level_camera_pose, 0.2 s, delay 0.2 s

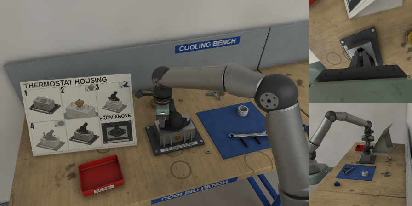R 23 704 684, 0 100 0, 0 0 100, 12. Camera 1657, -1 66 75, 100 1 0
R506676421500600500500500600012

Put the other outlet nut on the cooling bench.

R506676421500600500463500593000
